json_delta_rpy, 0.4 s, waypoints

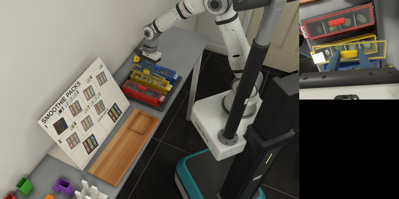R 411 334 963, -9 15 -98, 84 54 1, 43. Base. Camera -616 748 2003, 61 -25 -75, -38 -92 0

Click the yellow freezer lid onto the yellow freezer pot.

{"arm": {"position": {"x": -10.1, "y": -11.4, "z": -21.9}, "rotation": {"roll": 0.1, "pitch": 0.1, "yaw": 8.1}, "grip": 0.27}, "base": {"forward": -0.6, "left": 0.0, "turn_left": 0.1}}
